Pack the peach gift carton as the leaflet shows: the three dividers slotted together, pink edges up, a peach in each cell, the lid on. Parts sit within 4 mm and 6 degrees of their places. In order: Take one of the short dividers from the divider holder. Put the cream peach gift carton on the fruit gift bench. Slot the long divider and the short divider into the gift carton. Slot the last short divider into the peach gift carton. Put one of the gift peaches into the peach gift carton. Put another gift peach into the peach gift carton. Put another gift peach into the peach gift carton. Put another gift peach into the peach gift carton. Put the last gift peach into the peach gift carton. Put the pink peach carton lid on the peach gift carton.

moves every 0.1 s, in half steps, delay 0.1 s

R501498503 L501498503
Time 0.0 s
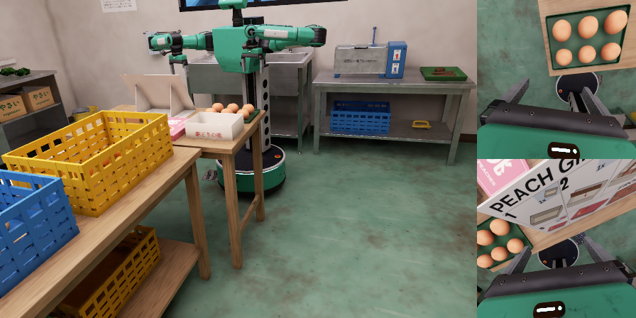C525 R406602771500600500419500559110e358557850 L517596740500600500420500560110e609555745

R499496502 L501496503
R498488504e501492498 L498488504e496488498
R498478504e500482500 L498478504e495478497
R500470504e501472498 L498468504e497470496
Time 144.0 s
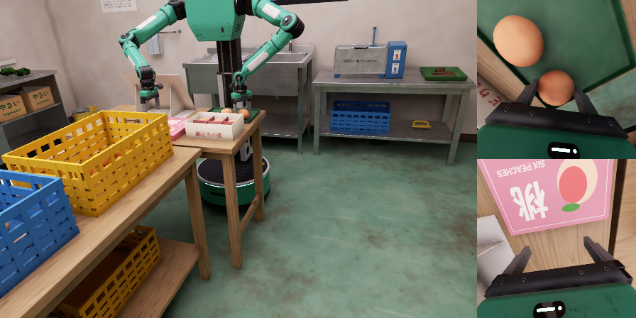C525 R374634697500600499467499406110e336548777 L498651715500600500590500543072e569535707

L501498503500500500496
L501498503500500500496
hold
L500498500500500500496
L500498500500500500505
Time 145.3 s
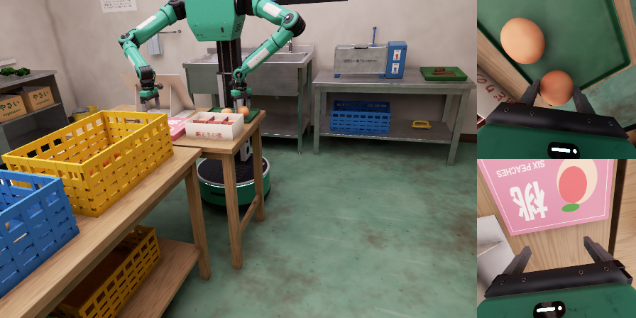C525 R375634697500600499467499406110e336548777 L498642714500600500590500543066e573529708

L471412461
L454438435
L443468418
L438490409
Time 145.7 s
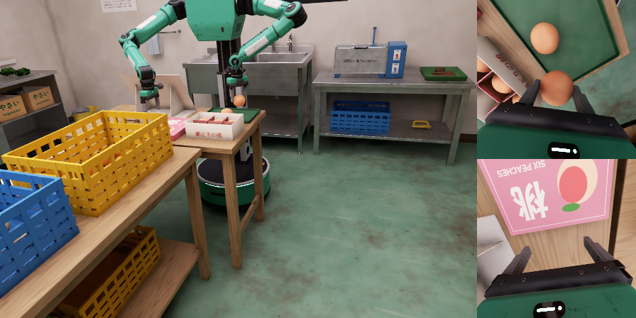C525 R375634697500600499467499406110e336548777 L491626704500600500590500543066e568522704

L437498408e429498467
L438498409
L437496408499500502500
L438496409
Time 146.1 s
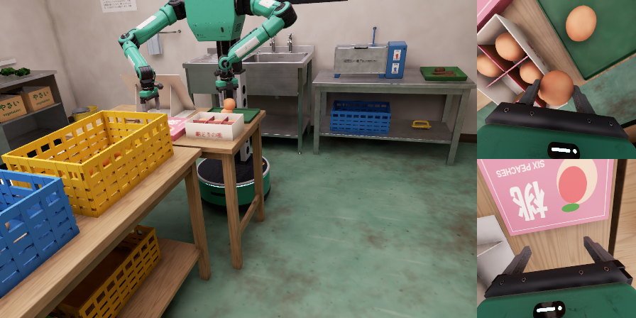C525 R375634697500600499467499406110e336548777 L477626684500600501590500543066e553522698

L440498410
L444500416e419516484
L451500428e428512488
L464496446
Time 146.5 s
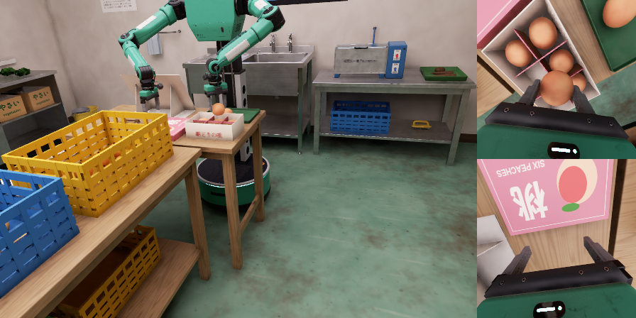C525 R374634697500600499467499406110e336548777 L464627665500600501590500543066e538525695

L477496466
L489496481
L496498494500500500500
hold
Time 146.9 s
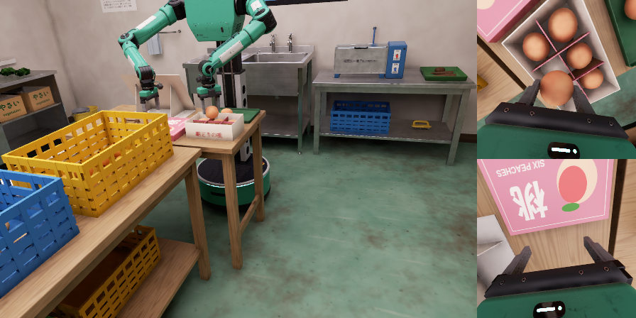C525 R374634697500600499467499406110e336548777 L459627658500600501590500543066e533527694

hold
hold
hold
L499514502
L497530501498500499500
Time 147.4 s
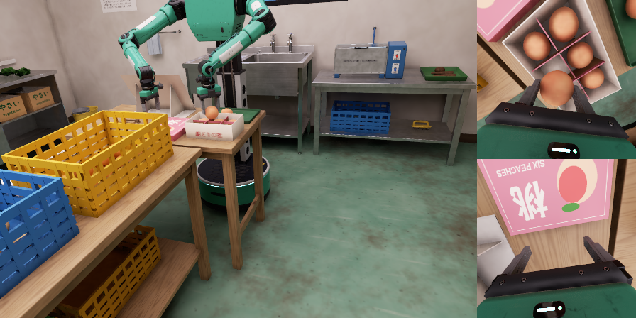C525 R374634697500600499467499406110e336548777 L459628657500600501590500543066e533528694

L495544502
L497550501
L501550503e472534506
L501542503e472528506
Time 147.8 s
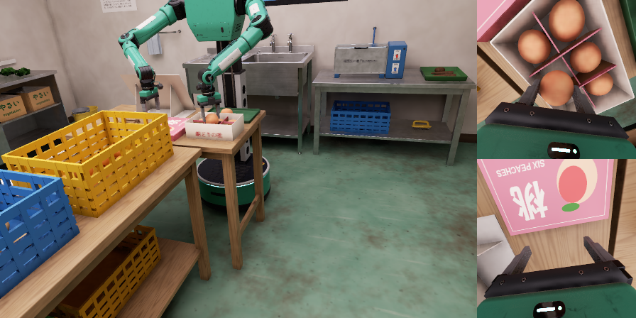C525 R374634697500600499467499406110e336548777 L458639657500600500590500543066e528534696

L500532504
L497522505
L497520505
L501518503
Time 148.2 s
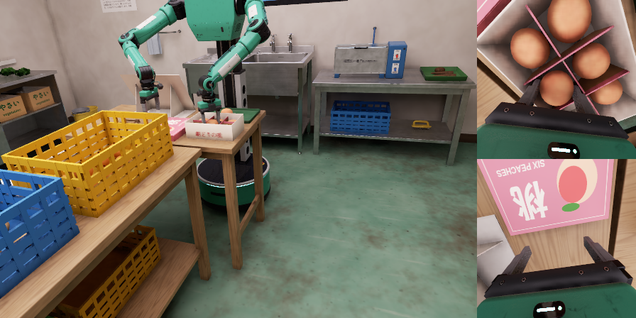C525 R374634697500600499467499406110e336548777 L458645658500600500590500543066e525538697

L501514503
L501508503
L501502503
L501498503500500500510
